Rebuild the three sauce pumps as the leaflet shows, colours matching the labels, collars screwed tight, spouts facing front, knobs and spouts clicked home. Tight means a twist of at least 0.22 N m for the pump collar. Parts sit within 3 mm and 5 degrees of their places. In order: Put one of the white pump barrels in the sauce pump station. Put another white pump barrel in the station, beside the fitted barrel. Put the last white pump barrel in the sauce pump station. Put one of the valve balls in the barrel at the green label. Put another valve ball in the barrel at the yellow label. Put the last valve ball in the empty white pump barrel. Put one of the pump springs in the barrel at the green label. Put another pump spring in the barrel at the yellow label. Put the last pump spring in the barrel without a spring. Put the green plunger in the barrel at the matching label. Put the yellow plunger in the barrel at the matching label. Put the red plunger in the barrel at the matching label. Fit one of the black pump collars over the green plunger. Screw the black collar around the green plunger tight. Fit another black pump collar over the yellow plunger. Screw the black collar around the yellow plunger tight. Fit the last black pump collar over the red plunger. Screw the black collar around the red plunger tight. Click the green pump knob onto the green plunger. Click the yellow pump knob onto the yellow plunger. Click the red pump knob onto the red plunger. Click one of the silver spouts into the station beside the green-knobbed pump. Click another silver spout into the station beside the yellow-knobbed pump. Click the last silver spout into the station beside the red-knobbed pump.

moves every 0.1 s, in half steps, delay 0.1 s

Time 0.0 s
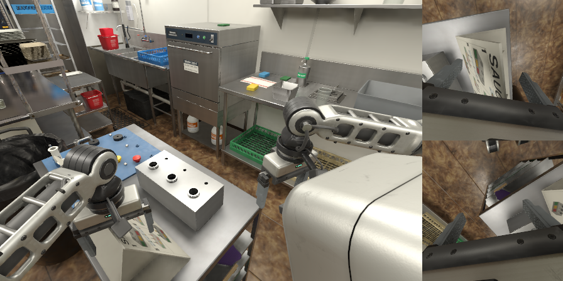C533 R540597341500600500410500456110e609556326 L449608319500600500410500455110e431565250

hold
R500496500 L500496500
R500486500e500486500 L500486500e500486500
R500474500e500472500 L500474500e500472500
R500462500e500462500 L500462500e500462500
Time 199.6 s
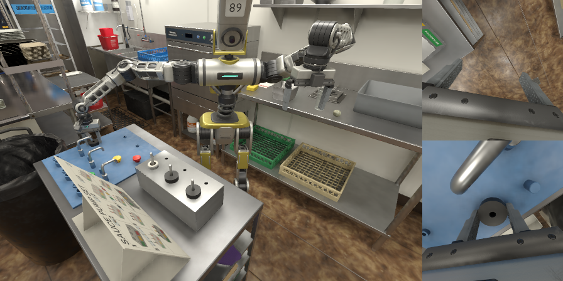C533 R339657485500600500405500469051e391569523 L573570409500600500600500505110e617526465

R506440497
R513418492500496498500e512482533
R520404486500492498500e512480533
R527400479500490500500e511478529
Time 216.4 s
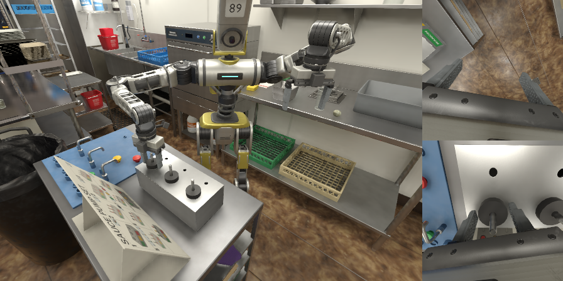C533 R441630410500600500594500465061e398574468 L573570409500600500600500505110e617526465

R500500500500392500500e500494500
R500500500500400500500
R500500500500436500500
hold
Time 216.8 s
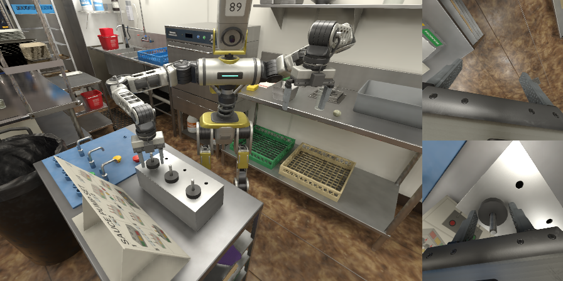C533 R441630410500600500593500537061e398573468 L573570409500600500600500505110e617525465

hold
hold
hold
R500500500500518500460
R500500500500542500460
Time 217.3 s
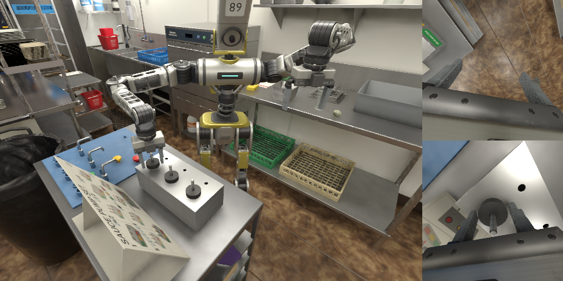C533 R440630410500600500592500540061e398573468 L573570409500600500600500505110e617525465

R500500500500572500460
R500500500500596500490
R500500500500606500490
R500500500500608500490
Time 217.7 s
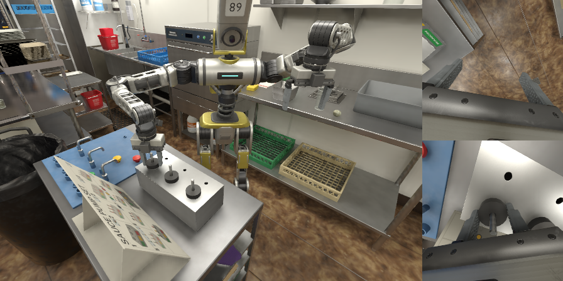C533 R441630410500600500599500484051e398574468 L573570409500600500600500505110e617525465

R500500500500608500500e500494498
R498500500500608500500
R498500500500608500500
R498500500500608500500
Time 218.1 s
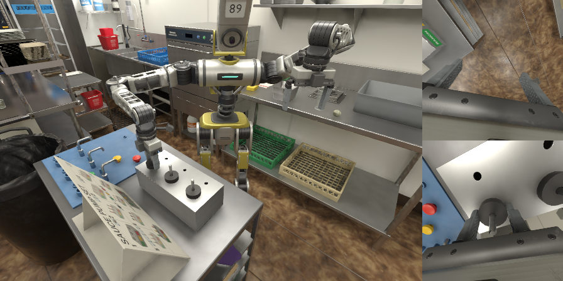C533 R441630410500600500558500418051e398574468 L573570409500600500600500505110e617526465

R498500500500608500500
R498500500500608500500
R498500500500608500500
R498500500500608500500
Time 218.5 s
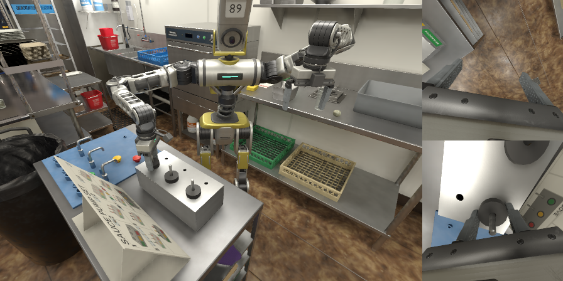C533 R441630410500600500482500402051e398574468 L573570409500600500600500505110e617526465

R498500500500610500500
R498500502500610500500e500496500
R498500502500608500500
R498500502500608500500
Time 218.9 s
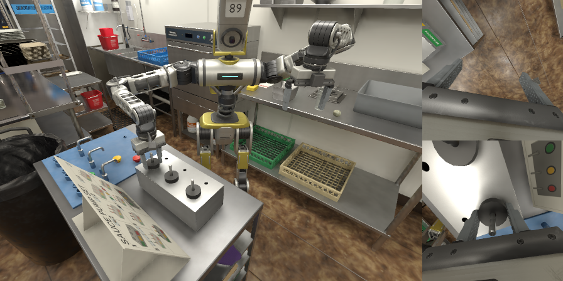C533 R441631409500600500417500445051e399575468 L573570409500600500600500505110e617526465

R498500502500608500500
R498500502500608500500
R500500502500608500500
R500500502500608498500
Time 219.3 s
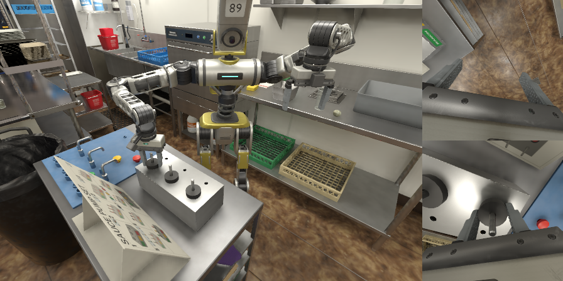C533 R441631409500600500402500521051e399575468 L573570409500600500600500505110e617526465

R500500502500608498500
R500500502500608498500e500496500
R500500502500608498500
R500500502500608498500
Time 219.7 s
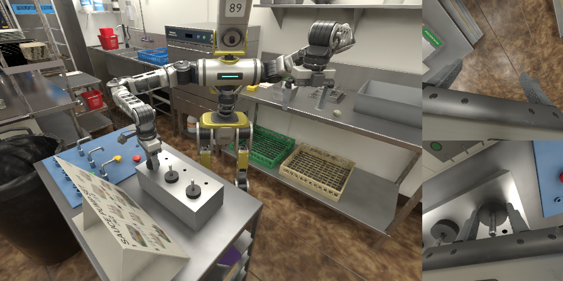C533 R440631410500600500446500584051e399575468 L573570409500600500600500505110e617526465

R500500502500608498500
R500500502500608498500
R500500500500608500500
R500500500500602500500
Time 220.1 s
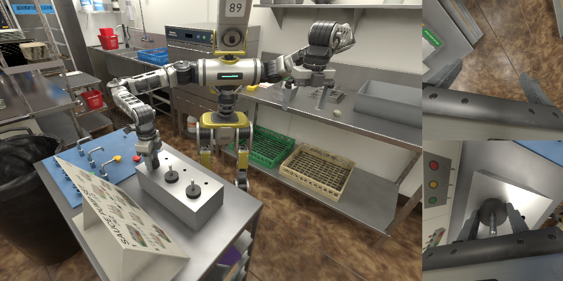C533 R440631410500600500523500597051e399576468 L573570409500600500600500505110e617526465

R500500500500564500500
R500500500500524500500
hold
hold
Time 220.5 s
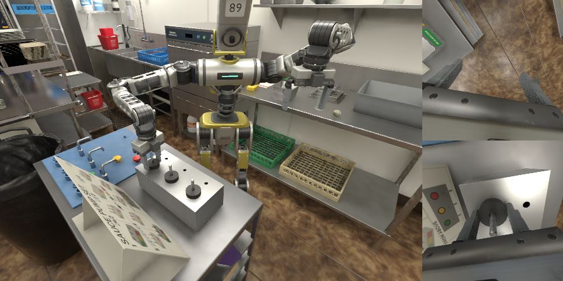C533 R440631410500600500558500581051e399577468 L573570409500600500600500505110e617526465

R500500500498480500510
R500500500500456500500
R500500500500428500500e498490500
R502500500500406500500
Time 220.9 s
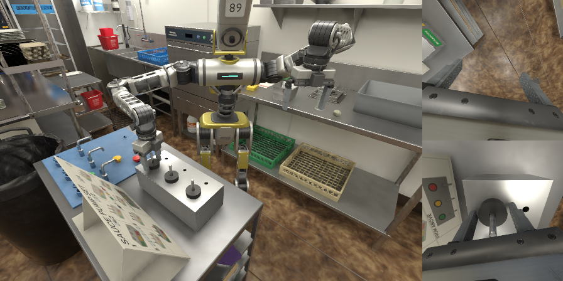C533 R440631410500600500539500592061e399577469 L573570409500600500600500505110e617526465

R500500500500396500500
R500500500500394500500
R500500500500394500500
R500500500500392500500
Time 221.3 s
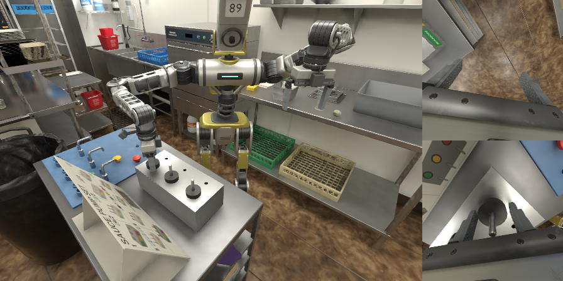C533 R441631410500600500465500594061e399575468 L573570409500600500600500505110e617526465

R500500500500392500500
R500500500500394500500
R500500500500394500500
R500500500500392500500
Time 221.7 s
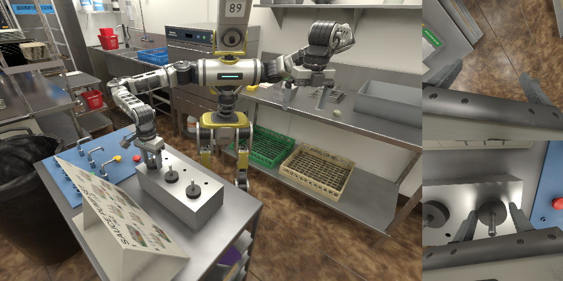C533 R441631410500600500409500541061e399576468 L573570409500600500600500505110e617526465

R500500500500392500500e500490498
R500500500500394500500
R500500500500394500500
R500500500500394500500
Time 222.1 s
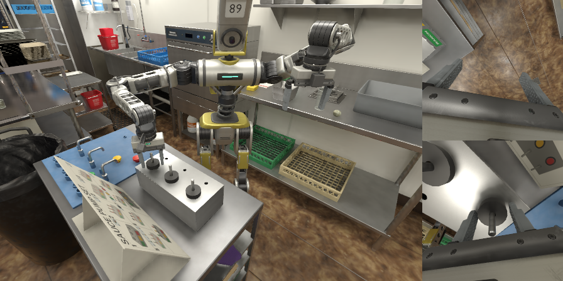C533 R441631410500600501407500464061e399574468 L573570409500600500600500505110e617526465

R500500500500392500500
R500500500500392500500
R500500500500394500500
R500500500500394500500
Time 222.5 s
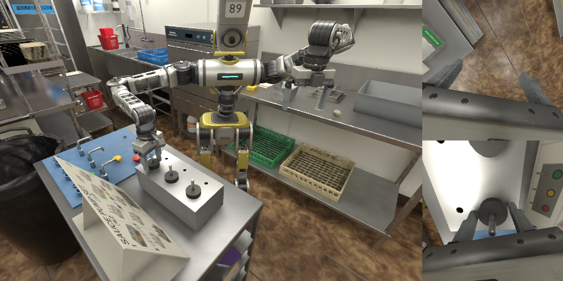C533 R441631410500600500460500408061e399575468 L573570409500600500600500505110e617526465

R500500500500392500500
R500500500500392500500
R500500500500394500500e500494500
R500500500500394500500
